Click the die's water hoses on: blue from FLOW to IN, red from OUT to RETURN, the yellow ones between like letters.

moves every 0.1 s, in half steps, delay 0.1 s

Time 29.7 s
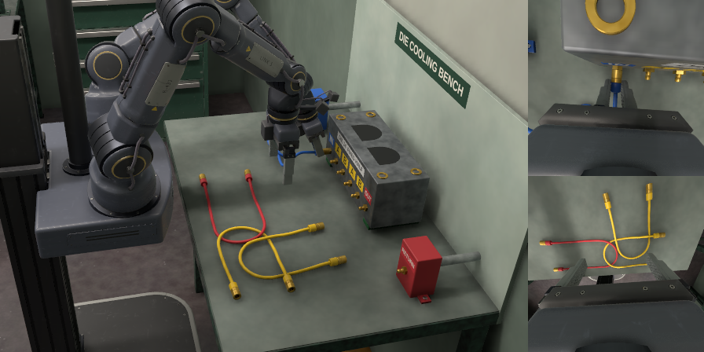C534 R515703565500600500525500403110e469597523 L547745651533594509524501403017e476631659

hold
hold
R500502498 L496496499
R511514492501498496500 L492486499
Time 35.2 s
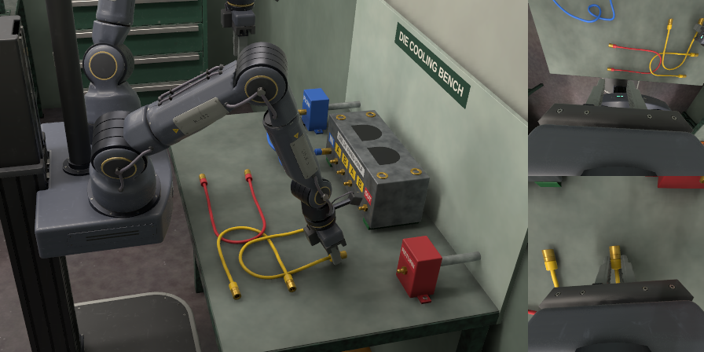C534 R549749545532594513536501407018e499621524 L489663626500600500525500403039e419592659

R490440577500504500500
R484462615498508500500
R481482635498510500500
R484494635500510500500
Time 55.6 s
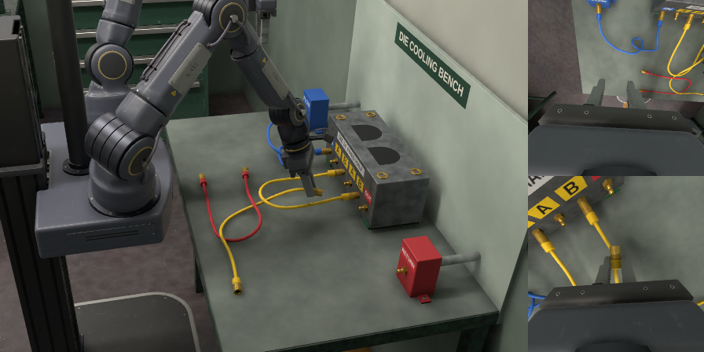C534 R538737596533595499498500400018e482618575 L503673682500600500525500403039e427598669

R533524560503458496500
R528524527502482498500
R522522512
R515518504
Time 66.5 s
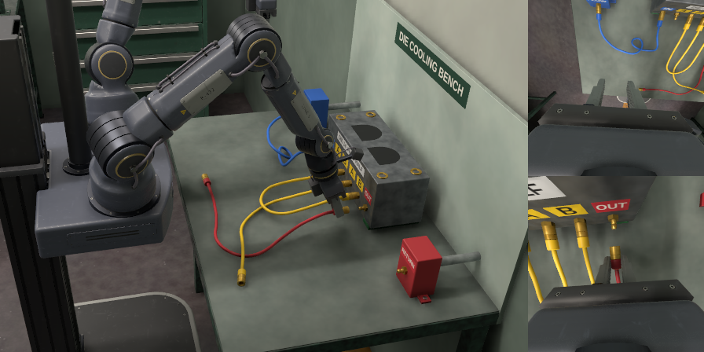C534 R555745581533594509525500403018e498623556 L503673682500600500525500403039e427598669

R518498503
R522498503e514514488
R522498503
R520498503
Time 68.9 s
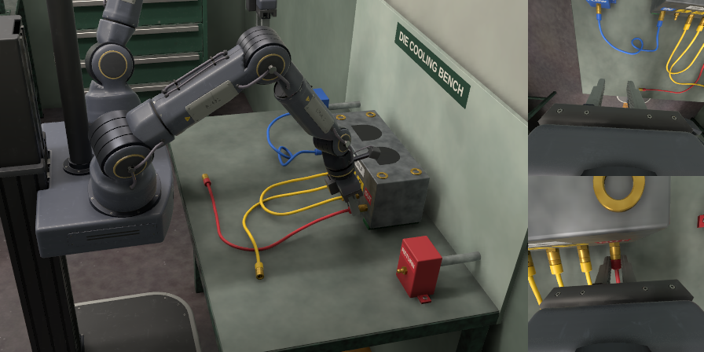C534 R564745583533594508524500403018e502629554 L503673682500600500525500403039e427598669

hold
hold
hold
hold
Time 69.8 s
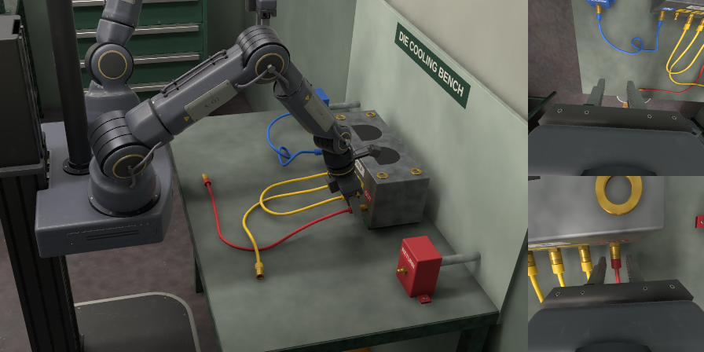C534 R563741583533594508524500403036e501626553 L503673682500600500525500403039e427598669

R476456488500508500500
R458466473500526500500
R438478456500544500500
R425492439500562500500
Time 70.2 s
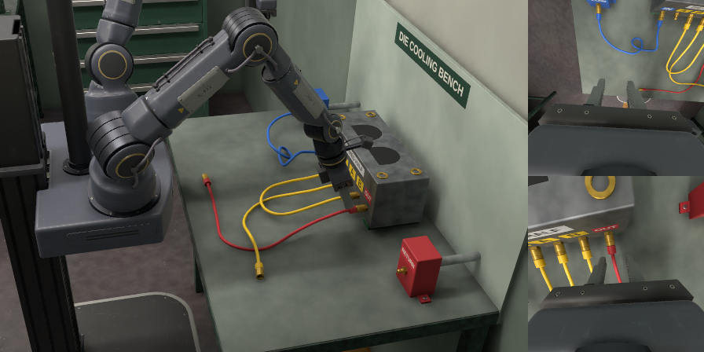C534 R553735576534594500500500400036e492617557 L503673682500600500525500403039e427598669

R414504428500576500503
R413508425500580500500
R413510425500580500504
R413510425500580502500
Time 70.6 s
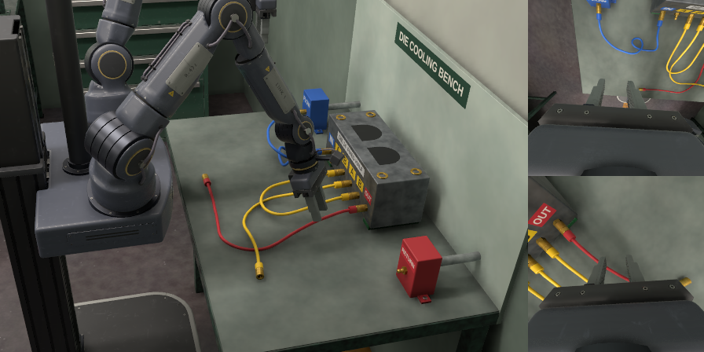C534 R536736562530594484450501414036e480613571 L503673682500600500525500403039e427598669

R409510425500580502500
R409510425498580500500
R412510427498578500500
R416510430500574502500
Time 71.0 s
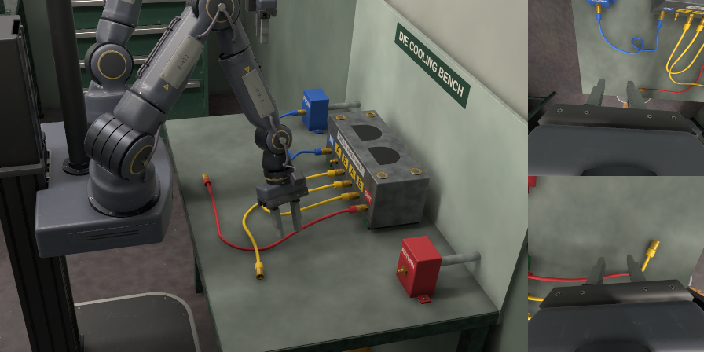C534 R515739544513594468406501465040e476614578 L503673682500600500525500403039e427598669

R427508438502564502500
R450504458500544500500e512500486
R471502477500524500500e508500491
R487500492500510500500e502502498
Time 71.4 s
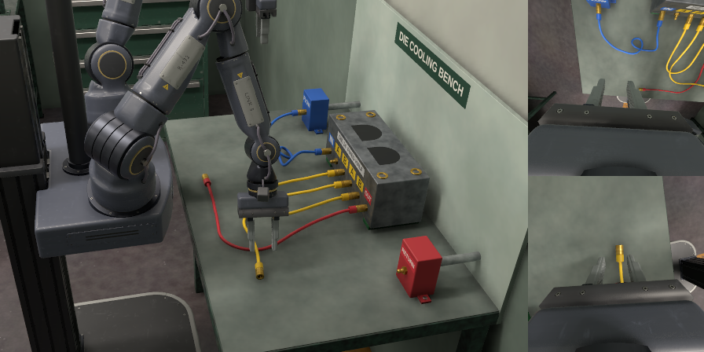C534 R506740536503594466400501492040e478614576 L503673682500600500525500403039e427598669

R495500495
hold
hold
R498516500500498502500
R496534499
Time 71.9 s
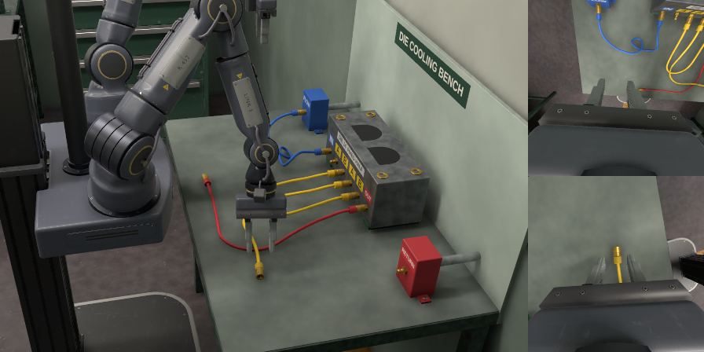C534 R505741536502594466400500494040e479615576 L503673682500600500525500403039e427598669

R496548499500498500500
R496552499500498500500
R498548500500498500500
R498538500
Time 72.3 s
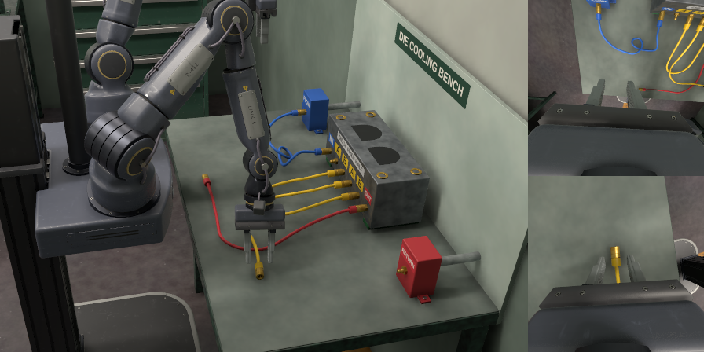C534 R504751536502594465400499492040e486624579 L503673682500600500525500403039e427598669

R498522500
hold
hold
R498498498500500500470
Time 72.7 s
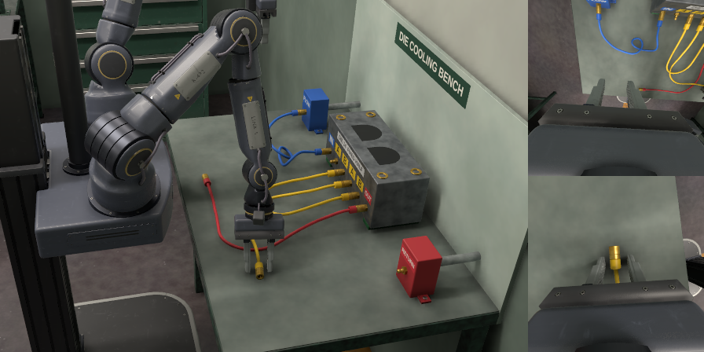C534 R504755536502594465400500492040e488627579 L503673682500600500525500403039e427598669

hold
hold
hold
hold
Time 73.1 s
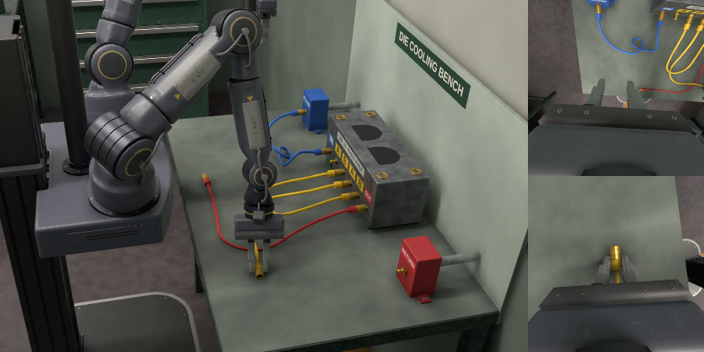C534 R504755536502594465400499492018e488627579 L503673682500600500525500403039e427598669

hold
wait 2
R498480500
R500456500
R500438502500498500500
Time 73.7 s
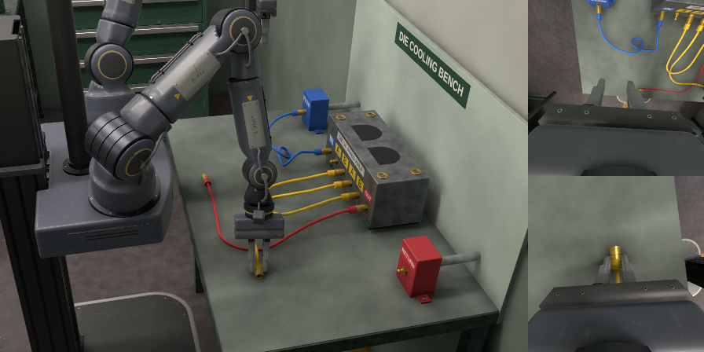C534 R505750536502594466400500492018e485622578 L503673682500600500525500403039e427598669

R501432508500494500500
R509440532500482500500
R517458559500468500500
R526478591500454500500
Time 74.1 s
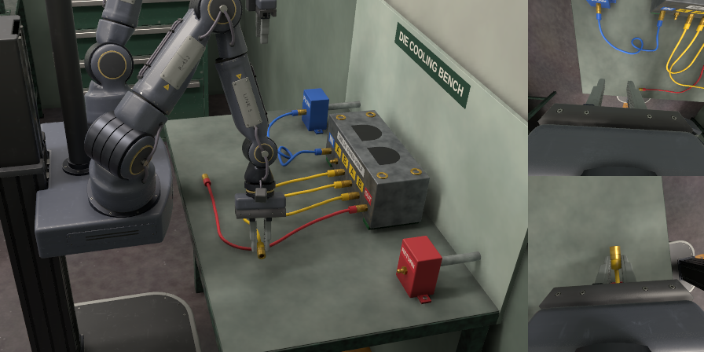C534 R506739541506594466402499482018e472613579 L503673682500600500525500403039e427598669

R533494613500442500500
R535500623500436500500
R536498627502434498500
R538498628502434498500e488506514
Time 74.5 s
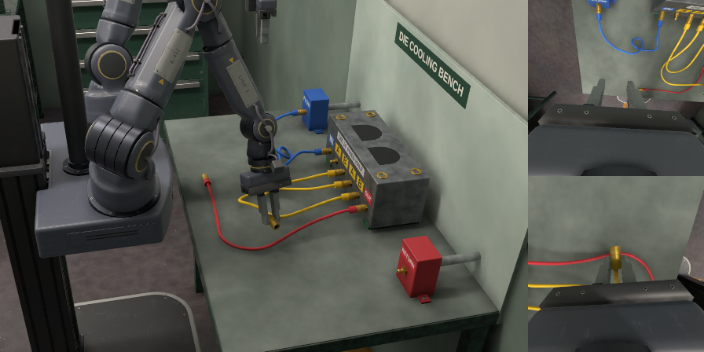C534 R513737566520594471419499442018e463614587 L503673682500600500525500403039e427598669

R538498628502434500500e498510510
R537498625502436500500e507512507
R536498629502434500500
R536500627502434500500
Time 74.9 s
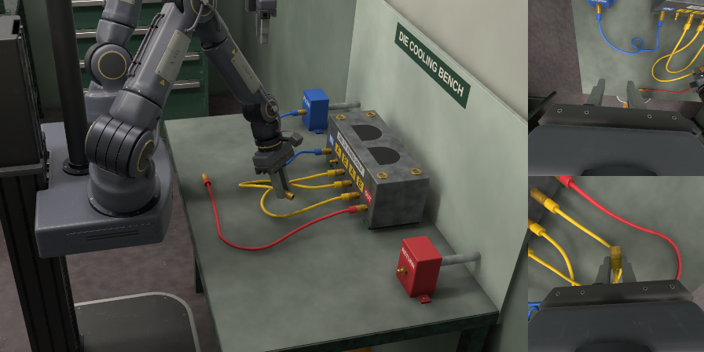C534 R522737594531594485457499410018e464616590 L503673682500600500525500403039e427598669

R537498625502434498500
R535498623502436498500
R534500617502440500500
R534508589502454500500
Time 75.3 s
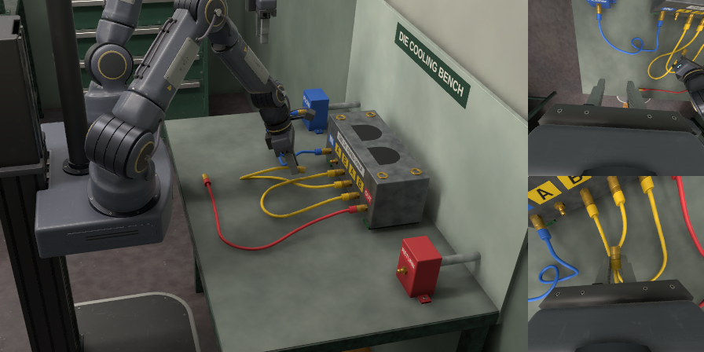C534 R530737622535594501505500400018e473622590 L503673682500600500525500403039e427598669

R535518562502470500500
R531524535502484500500
R526524514
R519520505
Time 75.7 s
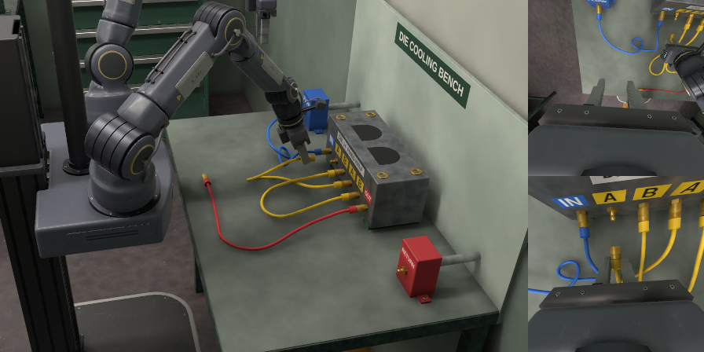C534 R538742635533594509525500403018e480631590 L503673682500600500525500403039e427598669

R514516502
R508508499
hold
hold
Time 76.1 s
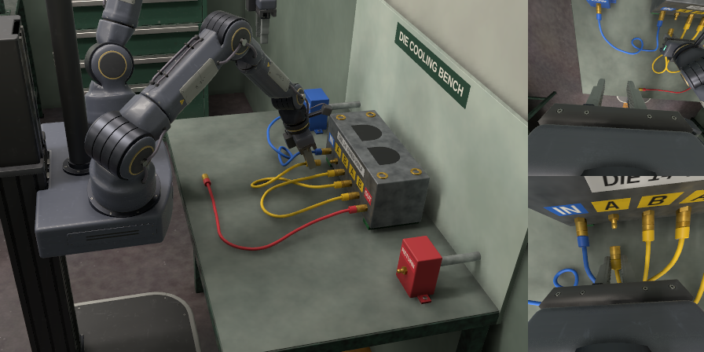C534 R540745635533594509525500403018e482634590 L503673682500600500525500403039e427598669

hold
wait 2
R498496498
hold
hold
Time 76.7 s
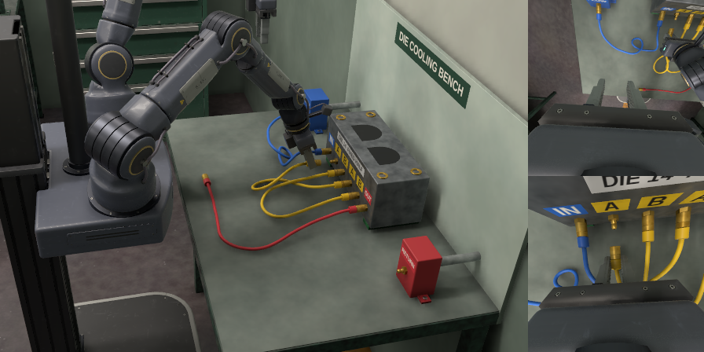C534 R540745635533594509525500403018e482634590 L503673682500600500525500403039e427598669

hold
R500498498500500498500
R504498499501500494500
R506500499501500494500
R508500499503500494500
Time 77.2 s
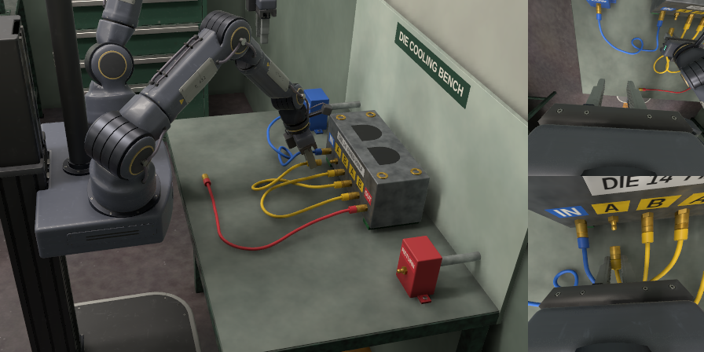C534 R541745635536593509525500403018e481634592 L503673682500600500525500403039e427598669

R514498500
R520498501500500498500
R522498503500500498500
R520498503
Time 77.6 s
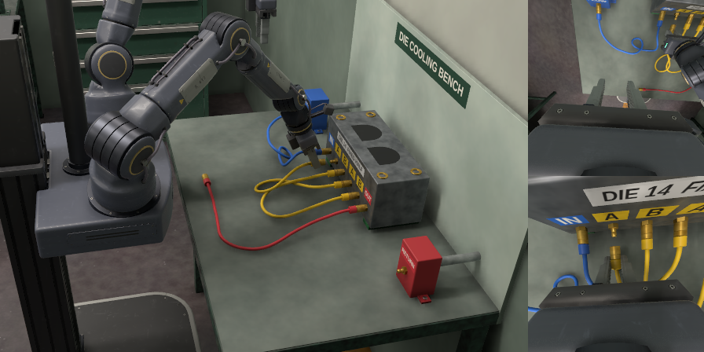C534 R545745636538592510525500403018e483636591 L503673682500600500525500403039e427598669

R518498503
R516498503
R516498503
R518496503
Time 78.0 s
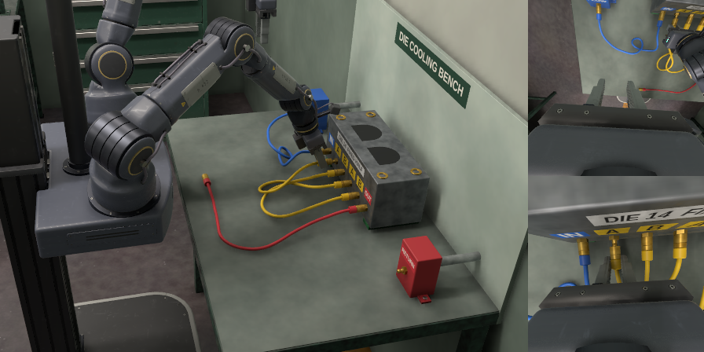C534 R549745637538592510525500403018e485638591 L503673682500600500525500403039e427598669

R520494503
R525494506
R531492507
R535492508
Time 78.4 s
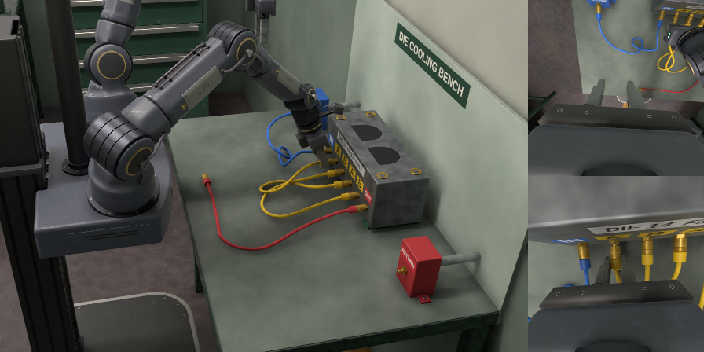C534 R550745637536593509525499403018e487640590 L502672682500600500525500403039e427598669

R533492507
hold
R520494503
R510494502
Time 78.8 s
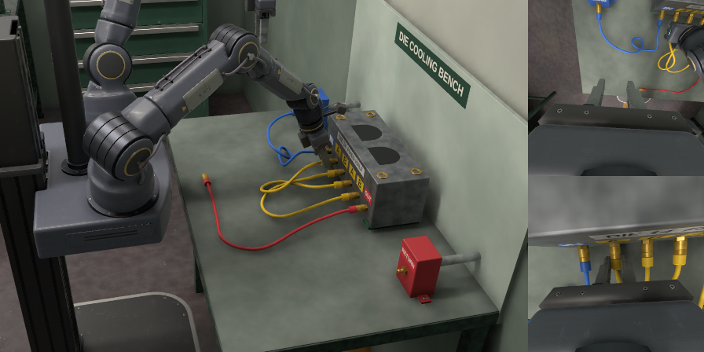C534 R551745638535593508525499403018e487641590 L502672682500600500525500403039e427598669

R498496498
R490496496
R488496496
hold
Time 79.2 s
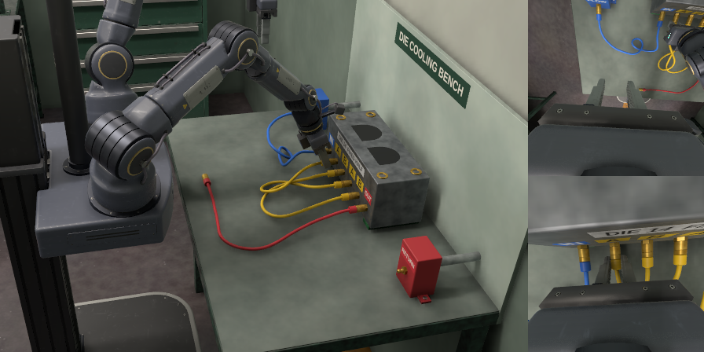C534 R551745638538592510525500403018e485639591 L503673682500600500525500403039e427598669

hold
hold
R494494497
R498494498500500502518
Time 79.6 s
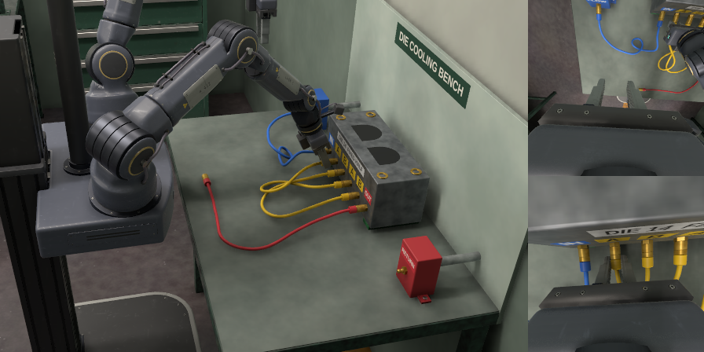C534 R551745638539592510525500403018e485639591 L503673682500600500525500403039e427598668

hold
R498496500
hold
R498496498
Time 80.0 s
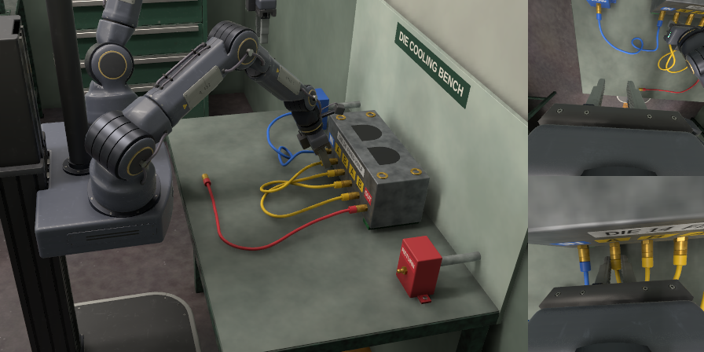C534 R551745638538592510526500403026e486639590 L503673682500600500525500403039e427598668

hold
R499496496
R494486497
R488474496
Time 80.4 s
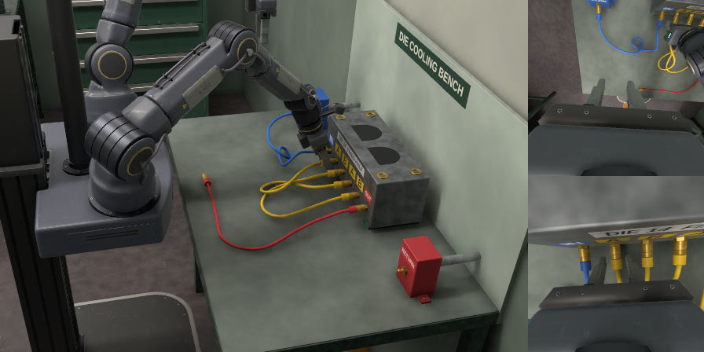C534 R551744637538592510525500403036e485638590 L503673682500600500525500403039e427598669

R483462495
R473458494500494500500
R447464490500476500500
R419476485498460500500
